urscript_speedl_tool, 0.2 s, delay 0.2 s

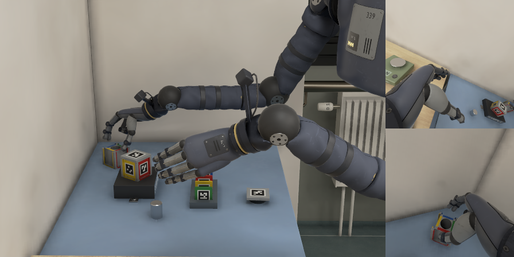R -242 644 1690, -45 87 -20, -70 -21 68, 62, tips 15 8 124, 24 85 126, 6 86 125, -10 40 66, -21 39 60. L -20 444 1090, -35 52 78, 89 -8 46, 96, tips 15 12 123, 21 -106 124, 4 -106 125, -13 -107 122, -28 -104 102. Camera 718, 0 34 94, 100 1 0

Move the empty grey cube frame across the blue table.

speedl(in_tool([-0.028, -0.013, 0.052, 0.00, 0.00, 0.00]), a=5) # right
rq_move(115) # right
set_thumb([0.000, 0.030, 0.000]) # right
set_index([0.000, -0.020, 0.001]) # right
set_middle([0.000, -0.026, 0.000]) # right
set_ring([0.000, 0.000, 0.000]) # right
set_little([0.000, 0.000, 0.000]) # right
speedl(in_tool([0.000, 0.000, 0.000, 0.00, 0.00, 0.00]), a=5) # left
rq_move(0) # left
set_thumb([0.000, 0.000, 0.000]) # left
set_index([0.000, 0.000, 0.000]) # left
set_middle([0.000, 0.000, 0.000]) # left
set_ring([0.000, 0.000, 0.000]) # left
set_little([0.000, 0.000, 0.000]) # left
